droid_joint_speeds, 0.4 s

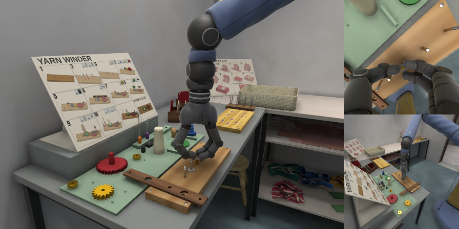R joints -8 119 -14 123 -55 12 -94, 499 -620 45, 1 0 -100, -77 -64 -1, 5, tips 0 -15 159, 15 13 161, -15 12 160. Torso joints 567. Base. Camera 320 -13 373, 38 -88 -29, -92 -39 0

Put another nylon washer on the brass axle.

[-0.04, -0.02, 0.01, -0.01, 0.01, -0.04, 0.00, 1.00, 0.000, 0.000, 0.000, 0.000, 0.000, 0.000, 0.000, 0.000, 0.000, 0.000, 0.000, 0.000, 0.000]
